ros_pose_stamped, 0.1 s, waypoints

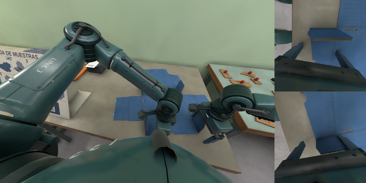R 333 -223 31, 1 0 -100, 97 24 1, 108. L 300 -45 14, 2 0 -100, 100 2 2, 109. Base. Head 12 46. Camera 107 17 440, 68 14 -72, 21 -98 0
right_pose: {position: {x: 0.3332, y: -0.2232, z: 0.0308}, orientation: {x: 0.618, y: 0.786, z: 0.002, w: 0.005}}
right_gripper: {position: 0.1081}
left_pose: {position: {x: 0.2996, y: -0.0454, z: 0.0137}, orientation: {x: 0.698, y: 0.716, z: 0.006, w: 0.009}}
left_gripper: {position: 0.1093}
base: {forward: 0.0000, left: 0.0000, turn_left: 0.000}
head: {pan: 0.210, tilt: 0.804}

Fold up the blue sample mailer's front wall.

right_pose: {position: {x: 0.3042, y: -0.2210, z: 0.0293}, orientation: {x: 0.669, y: 0.744, z: 0.001, w: 0.004}}
right_gripper: {position: 0.1076}
left_pose: {position: {x: 0.2934, y: -0.0473, z: 0.0078}, orientation: {x: 0.697, y: 0.717, z: -0.002, w: -0.001}}
left_gripper: {position: 0.1100}
base: {forward: -0.0006, left: 0.0000, turn_left: 0.000}
head: {pan: 0.206, tilt: 0.803}
